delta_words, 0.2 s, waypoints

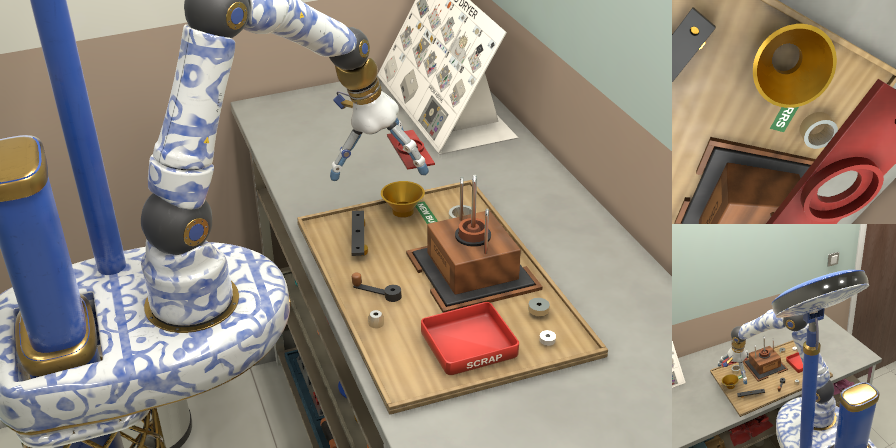R 50 957 1591, 28 96 8, 93 -29 22, 142, tips 0 -112 126, 72 39 145, -73 40 145. Base. Camera 1115, -3 57 82, 100 6 0

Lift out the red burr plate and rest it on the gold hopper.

R left 14 down 86 away 26 tipnear 1 ccw 3 tipleft 1t500500500i490498503m509499503 B501500500
